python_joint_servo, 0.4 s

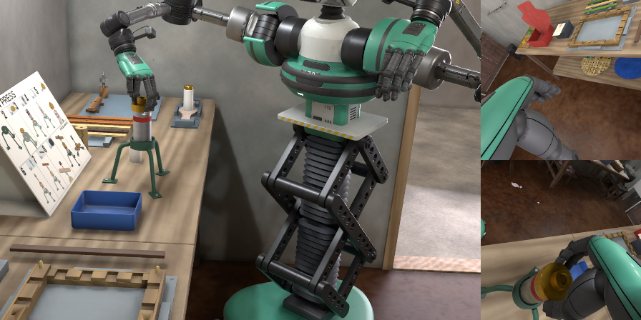R joints 124 64 -121 88 136 -70 -70, 494 -282 1034, 0 -1 -100, 13 99 -1, 52, tips 15 12 125, 23 80 125, 6 79 125, -10 43 56, -22 41 51. L joints 42 80 6 113 83 -98 22, 418 397 1198, 0 0 -100, -100 0 0, 96, tips 15 12 123, 21 -106 124, 4 -106 125, -13 -107 122, -28 -104 102. Torso joints 271. Base. Camera 1531 911 1472, -73 -59 -35, -65 76 5
right.servo_j([2.163, 1.117, -2.110, 1.537, 2.378, -1.225, -1.213])
right.gripper.move(0.052)
right.move_thumb(0.015, 0.012, 0.125)
right.move_index(0.023, 0.080, 0.125)
right.move_middle(0.006, 0.079, 0.125)
right.move_ring(-0.010, 0.043, 0.056)
right.move_little(-0.022, 0.041, 0.051)
left.servo_j([0.726, 1.399, 0.101, 1.979, 1.447, -1.711, 0.390])
left.gripper.move(0.096)
left.move_thumb(0.015, 0.012, 0.123)
left.move_index(0.021, -0.106, 0.124)
left.move_middle(0.004, -0.106, 0.125)
left.move_ring(-0.013, -0.107, 0.122)
left.move_little(-0.028, -0.104, 0.102)
torso.move(0.271)
base.move(0.000, 0.000, 0.000)

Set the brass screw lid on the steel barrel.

right.servo_j([2.348, 1.332, -2.214, 1.929, 1.779, -0.892, -0.105])
right.gripper.move(0.038)
right.move_thumb(0.017, 0.026, 0.123)
right.move_index(0.023, 0.073, 0.125)
right.move_middle(0.006, 0.072, 0.124)
right.move_little(-0.021, 0.041, 0.052)
left.servo_j([0.720, 1.398, 0.108, 1.979, 1.446, -1.712, 0.389])
